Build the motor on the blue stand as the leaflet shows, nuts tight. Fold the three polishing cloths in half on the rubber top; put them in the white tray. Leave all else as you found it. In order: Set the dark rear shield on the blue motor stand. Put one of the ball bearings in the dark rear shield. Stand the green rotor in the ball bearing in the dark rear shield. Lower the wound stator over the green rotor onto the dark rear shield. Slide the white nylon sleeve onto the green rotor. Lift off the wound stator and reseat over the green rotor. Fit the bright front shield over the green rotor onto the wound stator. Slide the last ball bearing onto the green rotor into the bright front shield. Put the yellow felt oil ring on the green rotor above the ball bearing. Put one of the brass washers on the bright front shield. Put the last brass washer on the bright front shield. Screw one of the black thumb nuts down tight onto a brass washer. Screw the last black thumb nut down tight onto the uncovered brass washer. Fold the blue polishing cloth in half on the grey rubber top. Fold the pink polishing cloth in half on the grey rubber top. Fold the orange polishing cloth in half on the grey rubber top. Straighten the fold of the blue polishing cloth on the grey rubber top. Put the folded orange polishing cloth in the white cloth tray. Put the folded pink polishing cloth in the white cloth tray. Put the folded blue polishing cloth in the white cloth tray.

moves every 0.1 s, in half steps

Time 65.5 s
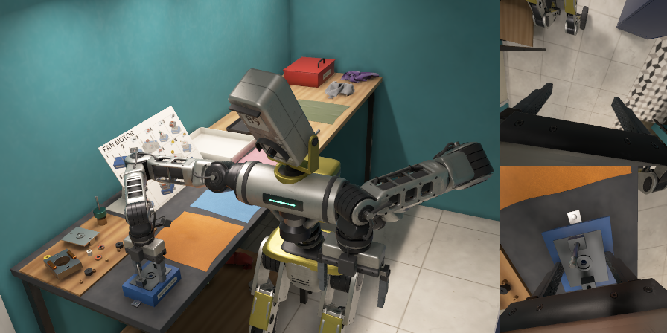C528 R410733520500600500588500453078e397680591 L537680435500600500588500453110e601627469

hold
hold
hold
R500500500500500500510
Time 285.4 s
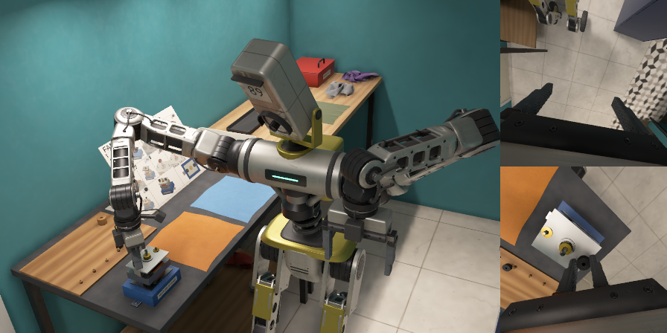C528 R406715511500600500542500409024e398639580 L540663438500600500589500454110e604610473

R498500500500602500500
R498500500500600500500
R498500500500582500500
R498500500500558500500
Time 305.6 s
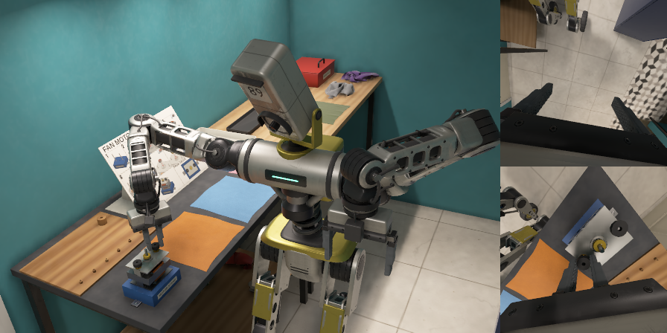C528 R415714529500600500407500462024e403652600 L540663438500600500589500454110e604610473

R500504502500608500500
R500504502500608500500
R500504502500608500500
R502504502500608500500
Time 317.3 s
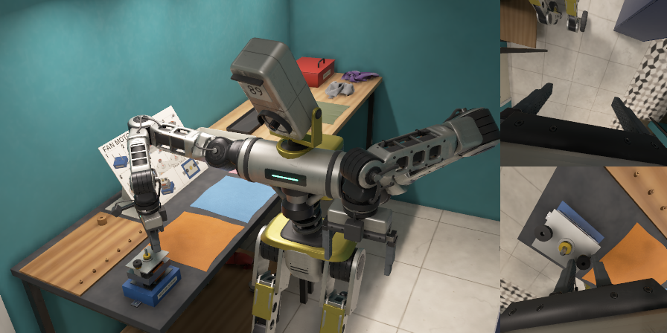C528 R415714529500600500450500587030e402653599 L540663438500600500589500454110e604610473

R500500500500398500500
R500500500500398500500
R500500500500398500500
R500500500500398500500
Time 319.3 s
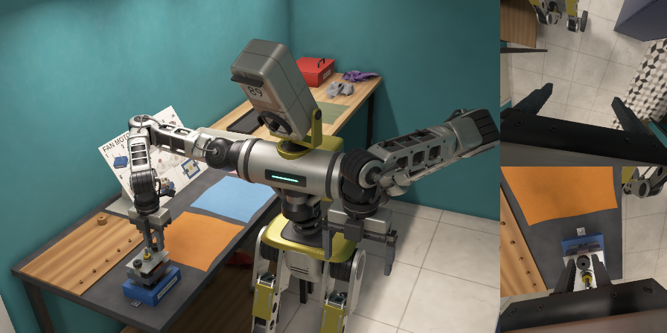C528 R415714529500600500594500466030e402652600 L540662438500600500589500454110e604610473

R500500500502420500500
R500502500500442500500
R500500500500470500500
R500500500500490500500
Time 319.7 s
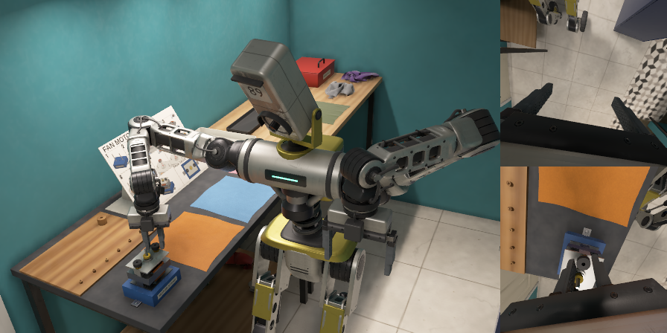C528 R415714529500600500600500501030e402653599 L540663438500600500589500454110e604610473

hold
R500500500500500500492
hold
R500500500500502500492
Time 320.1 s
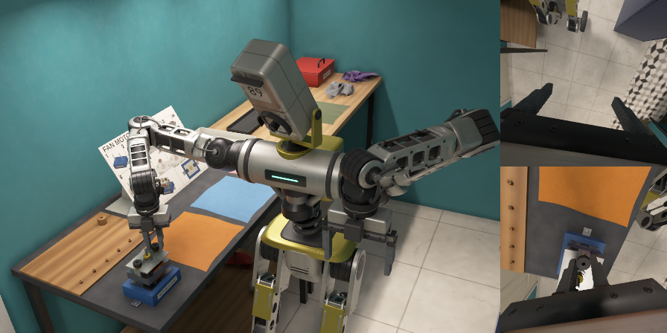C528 R415714529500600500600500501024e402653599 L540663438500600500589500454110e604610473

hold
R500500500500504500500
R500500500500520500500
R500500500500544500500
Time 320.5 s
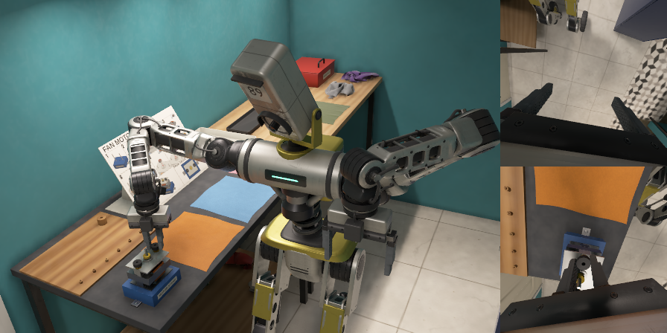C528 R415714529500600500599500490024e402653599 L540663438500600500589500454110e604610473

R500500500500570500500
R500500500500590500500
R500500500500600500500
R500500500500602500500
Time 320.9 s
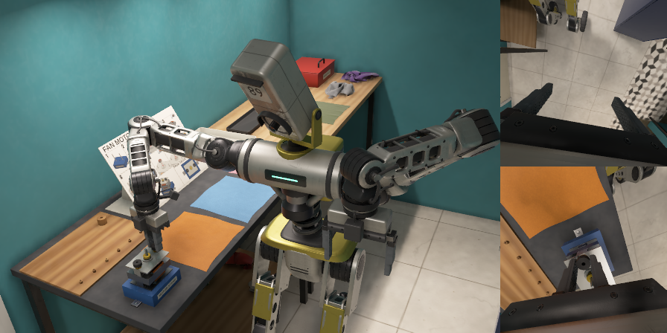C528 R415714529500600500571500430024e402653599 L540663438500600500589500454110e604610473

R500500500500602500500
R500500500500602500500
R500500500500602500500
R500500500500602500500
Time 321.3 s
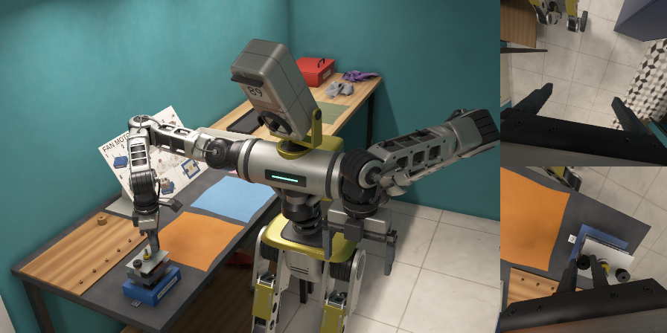C528 R415714529500600500502500400024e402653599 L540663438500600500589500454110e604610473

R500500500500602500500
R500500500500602500500
R500500500500602500500e500506502
R500500500500602500500
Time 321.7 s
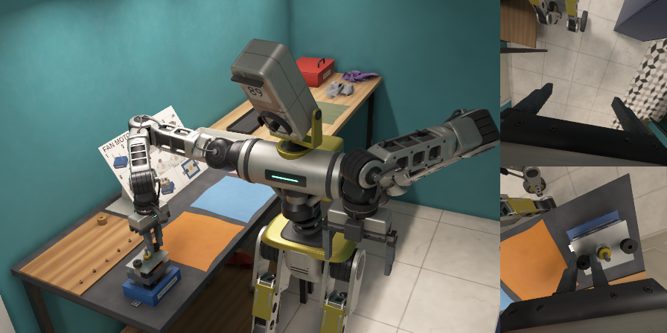C528 R415714529500600500432500427024e402653600 L540663438500600500589500454110e604610473

R500500500500602500500
R500500500500602500500
R500500500500602500500
R500500500500602500500
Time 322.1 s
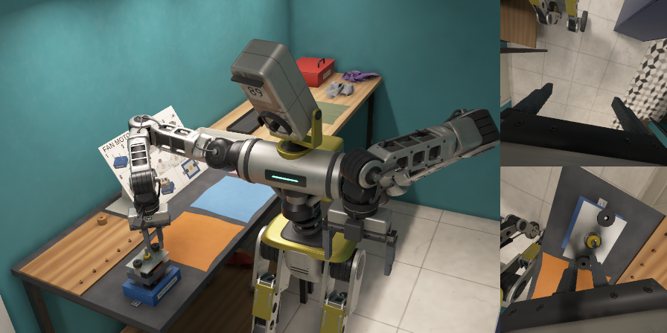C528 R415714529500600500400500494024e402653600 L540662438500600500589500454110e604610473

R500500500500602500500
R500500500500602500500
R500500500500602500500
R500500500500602500500
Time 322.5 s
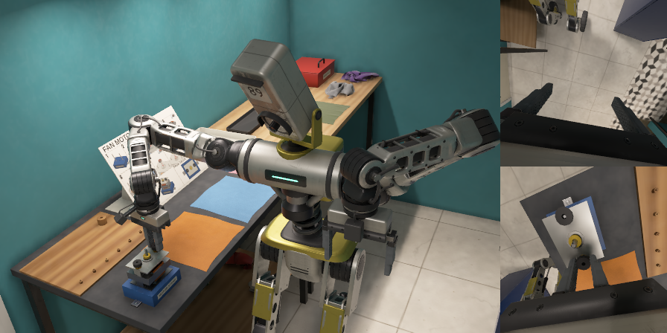C528 R415715529500600500424500565024e403652600 L540663438500600500589500454110e604610473

R500500500500602500500
R500500500500602500500
R500500500500602500500
R500500500500602500500
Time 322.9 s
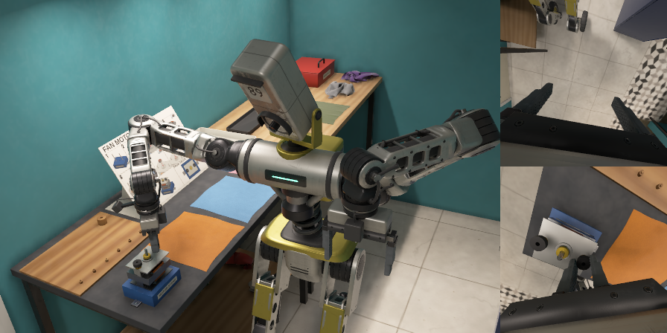C528 R415715529500600500491500600024e402652600 L540663438500600500589500454110e604610473

R500500500500602500500
R500500500500602500500
R500500500500602500500
R500500500500598500500
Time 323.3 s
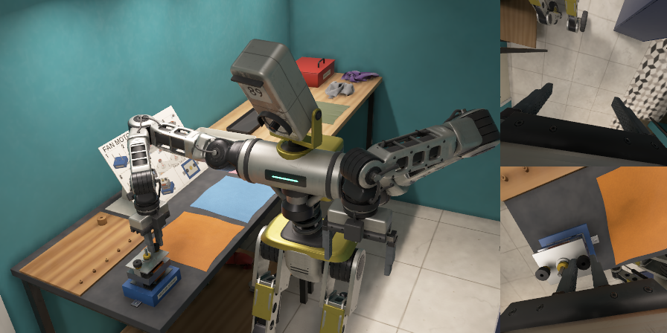C528 R415715529500600500562500578024e402652599 L540663438500600500589500454110e604610473

R500500500500580500500
R500500500500558500500
R500500500500532500500
hold
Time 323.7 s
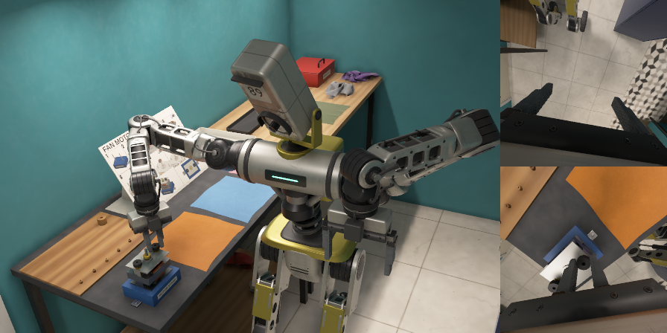C528 R415715529500600500586500551024e402652599 L540663438500600500589500454110e604610473

hold
R500500500500500500510
R500500500500500500506
R500500500500496500500
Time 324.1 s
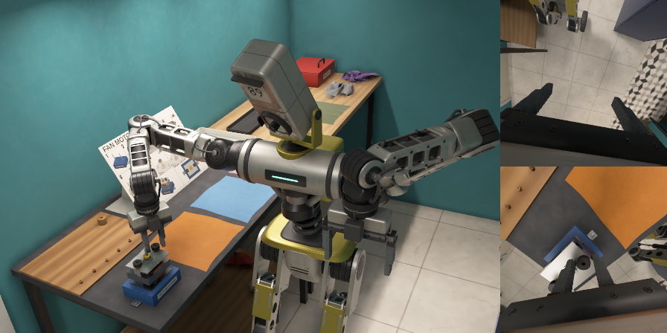C528 R415715529500600500586500551034e402652599 L540663438500600500589500454110e604610473

R500500500500478500500
R500500500500456500500
R500500500500430500500
R500500500500410500500
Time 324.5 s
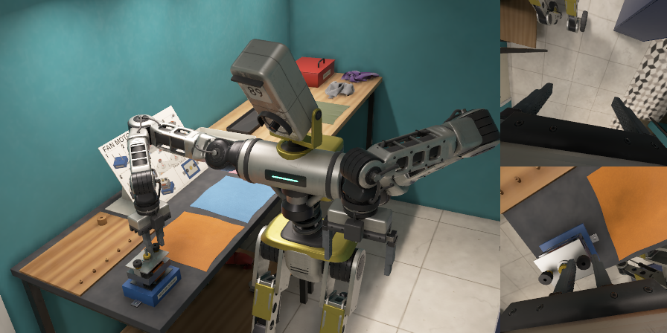C528 R415715529500600500559500581030e402652599 L540663438500600500589500454110e604610473

R500500500500400500500
R500500500500398500500
R500500500500398500500
R500500500500398500500e500504504
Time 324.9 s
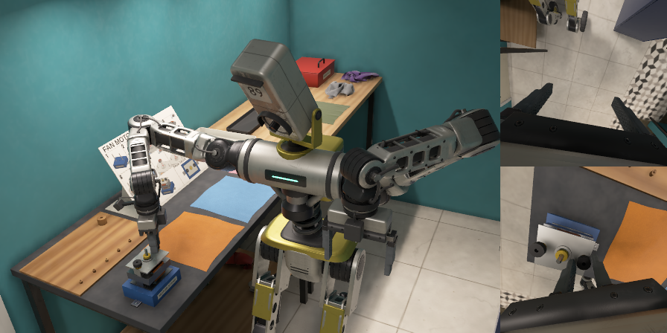C528 R415715529500600500486500599030e402652599 L540663438500600500589500454110e604610473

R500500500500398500500
R500500500500398500500
R500500500500398500500
R500500500500398500500
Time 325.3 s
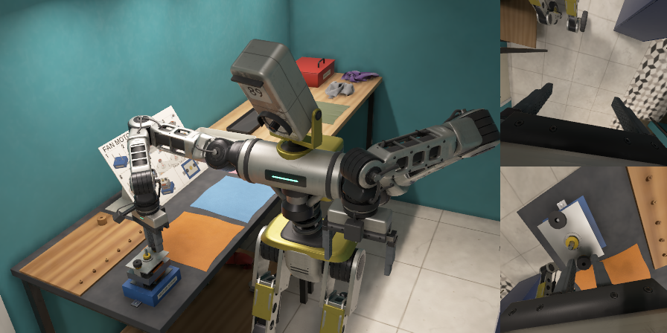C528 R415715529500600500421500562030e402653599 L540663438500600500589500454110e604610473

R500500500500398500500
R500500500500398500500
R500500500500398500500
R500500500500398500500
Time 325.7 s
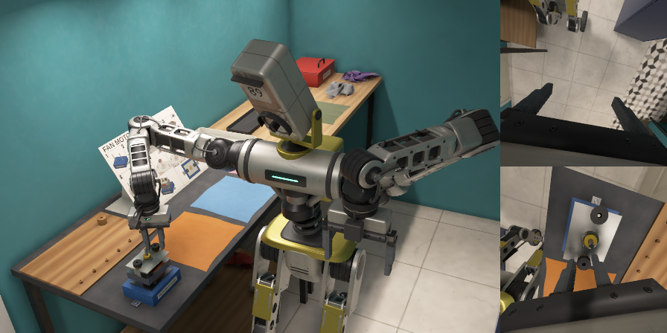C528 R415715529500600500401500489030e402653599 L540663438500600500589500454110e604610473

R500500500500400500500
R500500500500400500500
R500500500500398500500
R500500500500398500500
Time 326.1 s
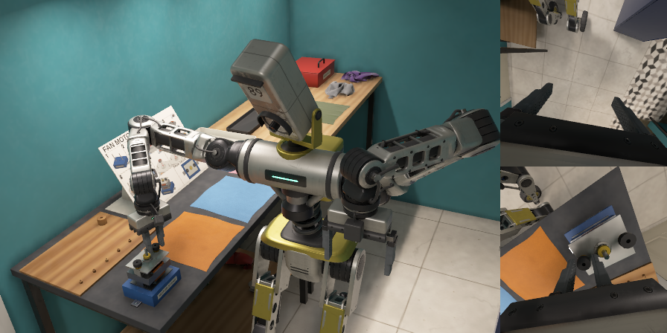C528 R415715529500600500435500424030e402653599 L540663438500600500589500454110e604610473

R500500500500398500500
R500500500500398500500
R500500500500398500500
R500500502500398500500
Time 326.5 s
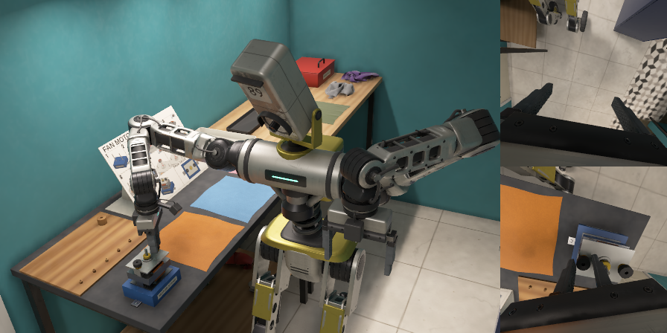C528 R415715529500600500507500400030e402652600 L540663438500600500589500454110e604610473

R500500502500398500500
R500500500500398500500
R500500498500398500500
R500500500502398500500
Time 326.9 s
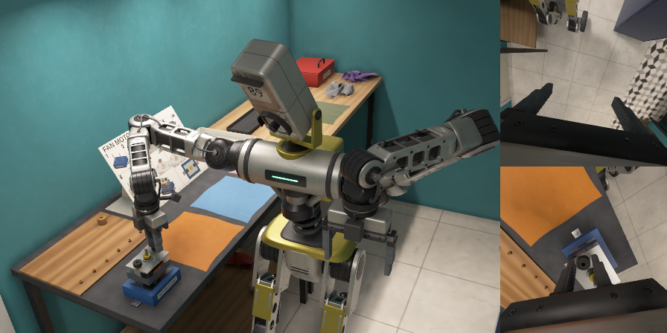C528 R415715529500600500574500433030e403652600 L540663438500600500589500454110e604610473

R500500500502398500500
R500500500500402500500
R500500500500420500500
R500500500500442500500
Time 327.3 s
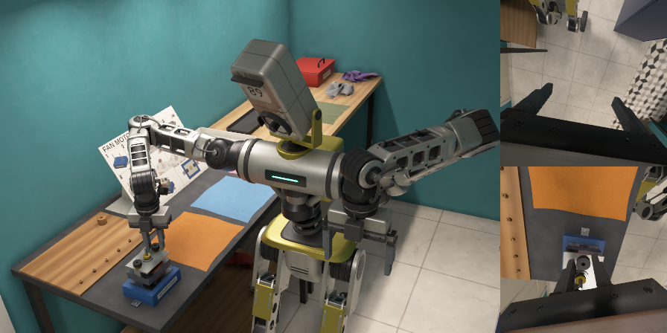C528 R415715529500600500599500487030e402653599 L540663438500600500589500454110e604610473

R500500500500470500500
R500500500500490500500
hold
R500500500500500500492
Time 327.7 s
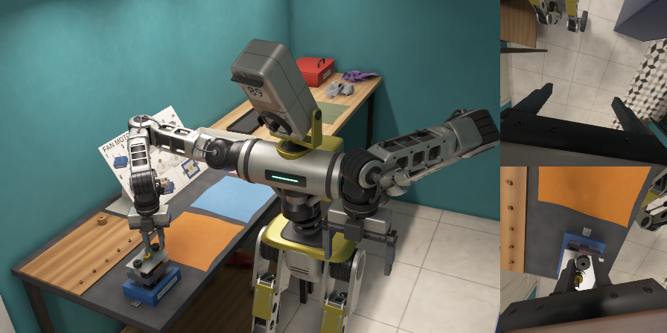C528 R415715529500600500600500501030e402653599 L540663438500600500589500454110e604610473

hold
hold
R500500500500502500492
hold
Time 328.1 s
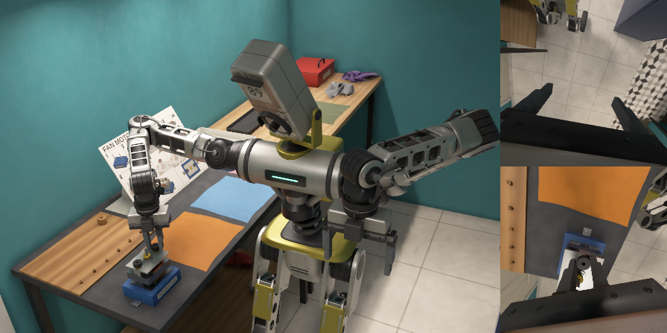C528 R415715529500600500600500501024e402653599 L540663438500600500589500454110e604610473

R500500500500500500500
R500500500500504500500
R500500500500522500500
R500500500500544500500e500504504
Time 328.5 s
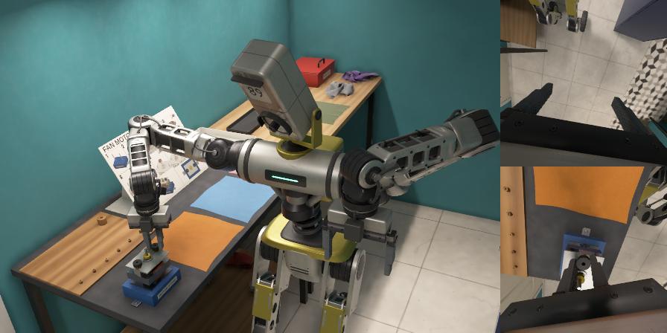C528 R415715529500600500599500489024e402653599 L540663438500600500589500454110e604610473

R500500500500570500500
R500500500500590500500
R500500500500600500500
R500500500500602500500
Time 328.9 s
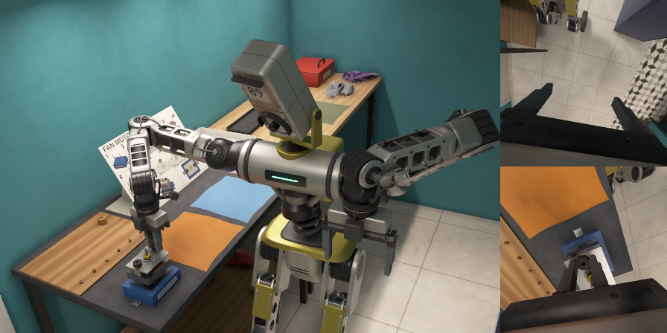C528 R415715529500600500571500429024e402653599 L540663438500600500589500454110e604610473

R500500500500602500500
R500500500500602500500
R500500500500602500500
R500500500500602500500
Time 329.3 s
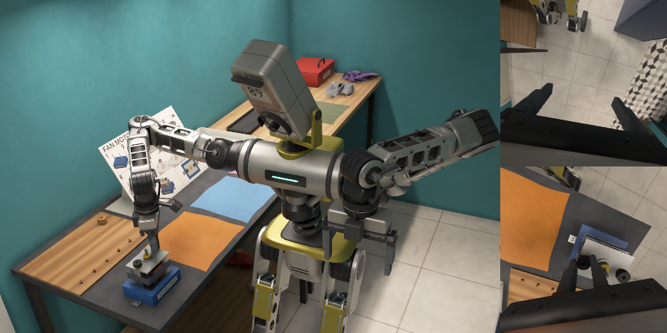C528 R415715529500600500502500400024e402653600 L540662438500600500589500454110e604610473

R500500500500602500500
R500500500500602500500
R500500500500602500500
R500500500500602500500
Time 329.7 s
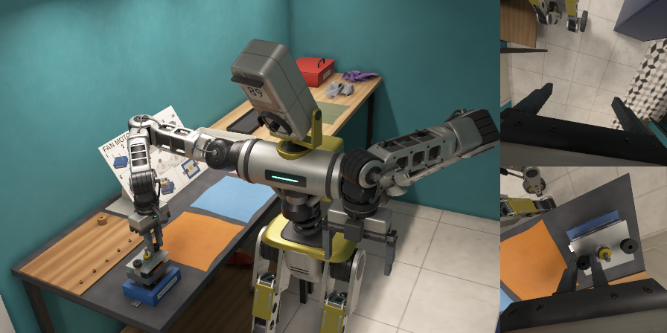C528 R415715529500600500432500427024e402652600 L540663438500600500589500454110e604610473

R500500500500602500500
R500500500500602500500
R500500500500602500500
R500500500500602500500
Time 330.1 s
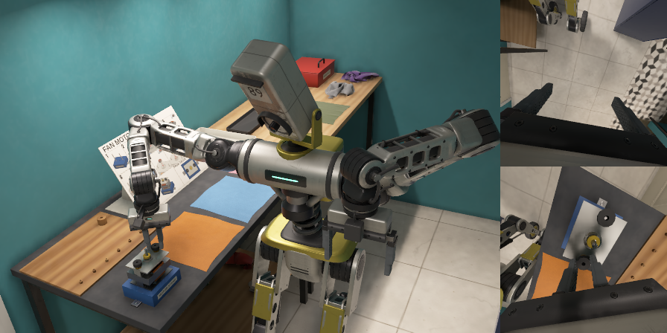C528 R415715529500600500400500495024e402652600 L540663438500600500589500454110e604610473

R500500500500602500500e498510498
R500500500500602500500
R500500500500602500500
R500500500500602500500
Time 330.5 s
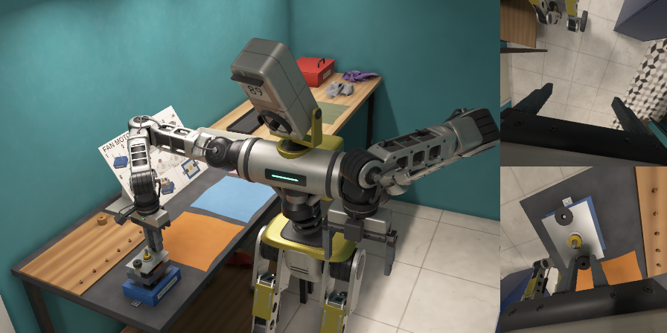C528 R415715529500600500425500566024e402653600 L540663438500600500589500454110e604610473

R500500500500602500500
R500500500500602500500
R500500500500602500500
R500500500500602500500
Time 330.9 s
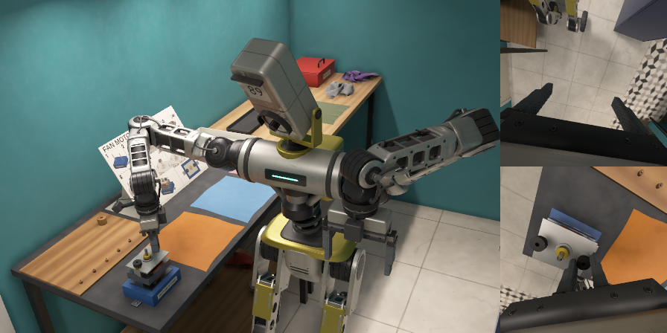C528 R415715529500600500491500600024e402653600 L540663438500600500589500454110e604610473

R500500500500602500500
R500500500500602500500
R500500500500602500500
R500500500500598500500
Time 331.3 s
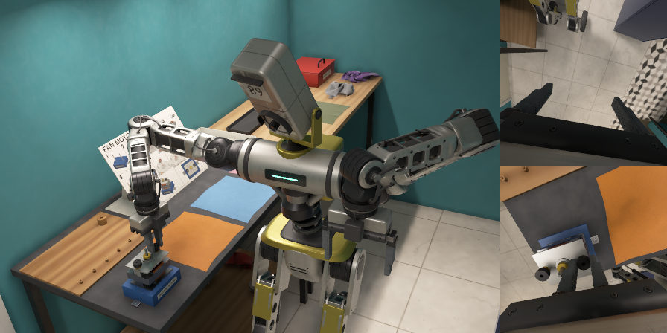C528 R415715529500600500563500578024e402653599 L540663438500600500589500454110e604610473

R500500500500580500500
R500500500500558500500
R500500500500532500500
hold
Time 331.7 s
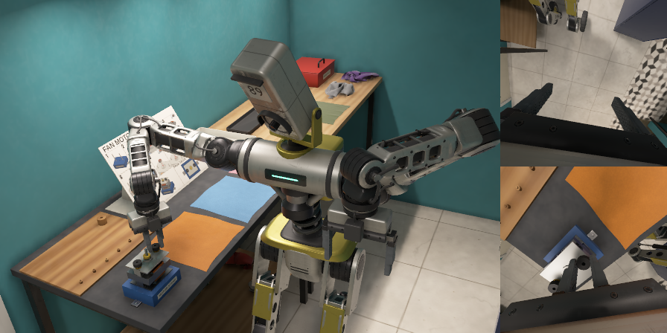C528 R415715529500600500586500550024e402653599 L540663438500600500589500454110e604610473

hold
R500500500500498500510
R500500500500498500506
R500500500500496500500
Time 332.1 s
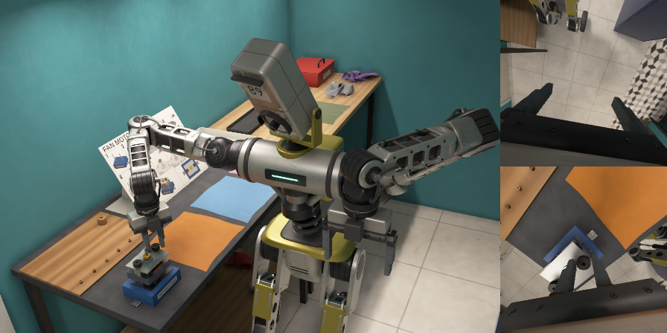C528 R415715529500600500586500551030e402653599 L540663438500600500589500454110e604610473

R500500500500480500500
R500500500500456500500
R500500500500430500500
R500500500500410500500
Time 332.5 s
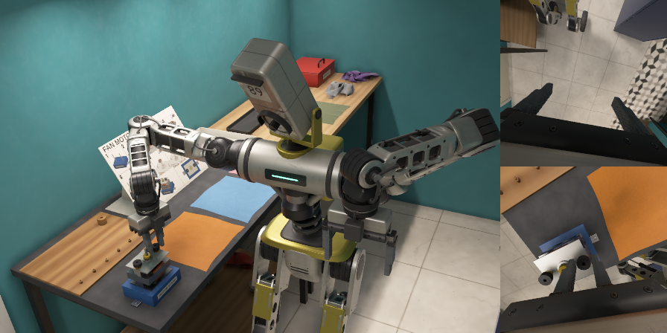C528 R415715529500600500566500575030e402653599 L540663438500600500589500454110e604610473

R500500500500400500500
R500500500500398500500
R500500500500398500500
R500500500500398500500
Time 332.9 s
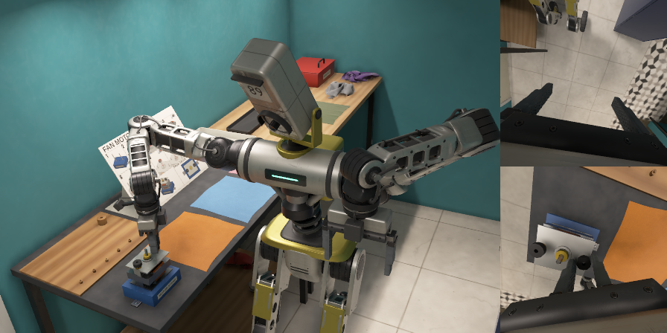C528 R415715529500600500487500599030e402653599 L540663438500600500589500454110e604610473

R500500500500398500500
R500500500500398500500
R500500500500398500500
R500500500500398500500
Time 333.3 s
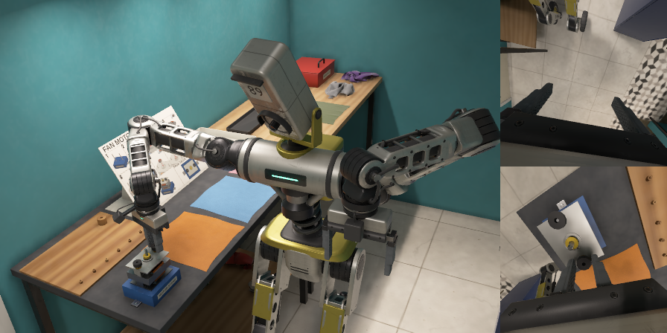C528 R415715529500600500421500562030e402653599 L540663438500600500589500454110e604610473

R500500500500398500500
R500500500500398500500
R500500500500398500500
R500500500500398500500
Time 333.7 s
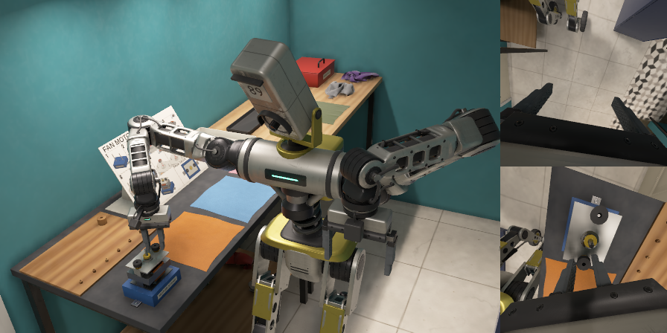C528 R415715529500600500401500490030e402653599 L540663438500600500589500454110e604610473

R500500500500398500500
R500500500500398500500
R500500500500398500500
R500500500500400500500e500506502
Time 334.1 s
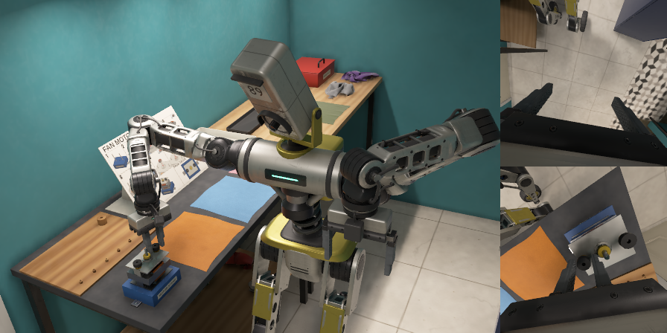C528 R415715529500600500436500423030e402652599 L540663438500600500589500454110e604610473

R500500500500400500500
R500500500500398500500
R500500500500398500500
R500498500500398500500
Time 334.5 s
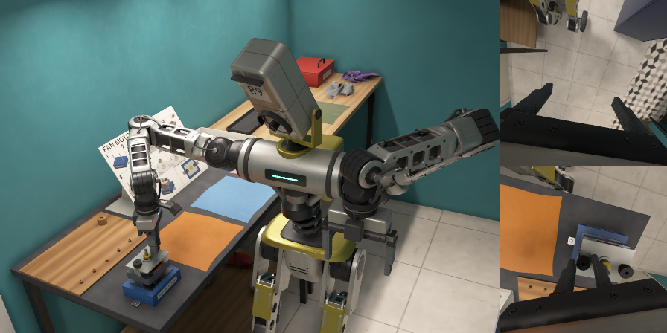C528 R415715529500600500506500400030e402653600 L540663438500600500589500454110e604610473

R500500500502398500500
R500500500502398500500
R500500500500398500500
R500500502500398500500
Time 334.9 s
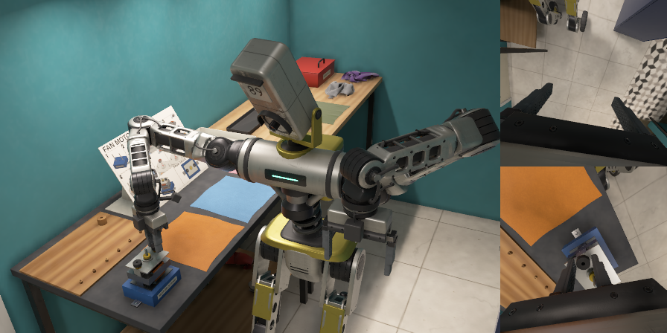C528 R415715529500600500574500433030e402653600 L540663438500600500589500454110e604610473

R500500502500398500500
R500500500500402500500
R500500500500420500500
R500500500500442500500
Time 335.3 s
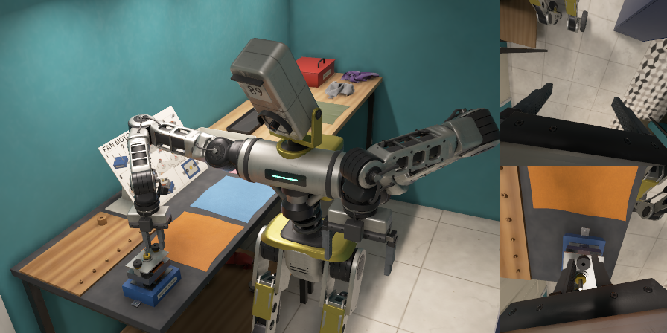C528 R415715529500600500600500492030e402652600 L540663438500600500589500454110e604610473

R500500500500468500500
hold
hold
R500500500500502500470
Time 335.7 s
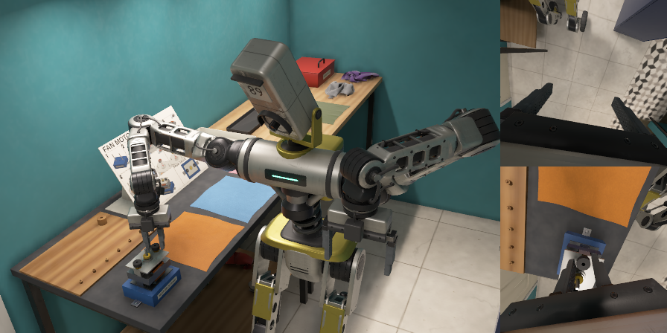C528 R415715529500600500600500501030e402652600 L540663438500600500589500454110e604610473

hold
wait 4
R500500500500502500500
R500500500500520500500
R500500500500544500500
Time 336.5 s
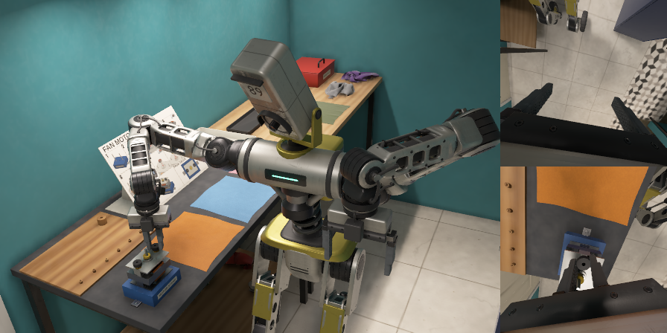C528 R415715529500600500600500494023e402652600 L540663438500600500589500454110e604610473

R500500500500572500500
R500500500500592500500
R500500500500602500500
R500500500500604500500
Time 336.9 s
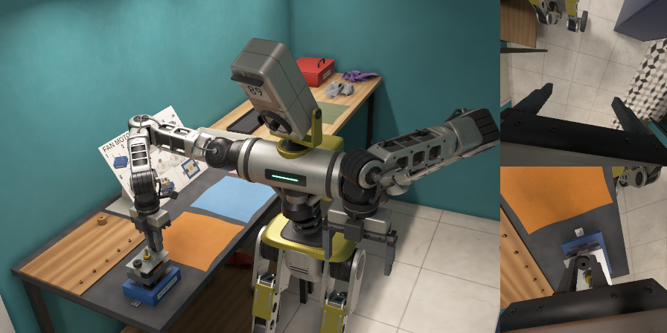C528 R415715529500600500577500436023e402652600 L540663438500600500589500454110e604610473

R500500500500602500500
R500500500500602500500
R500500500500604500500
R500500500500604500500
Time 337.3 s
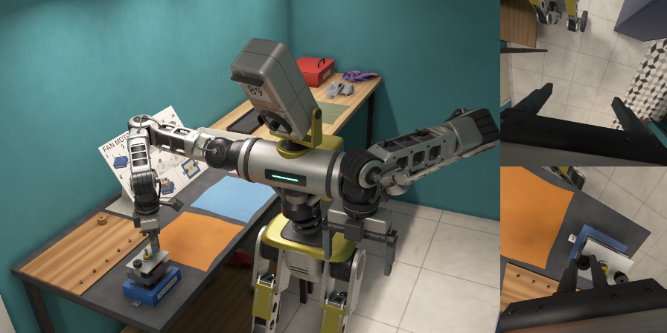C528 R415715529500600500510500401023e402653599 L540663438500600500589500454110e604610473

R500500500500602500500
R500500500500602500500
R500500500500604500500
R500500500500604500500
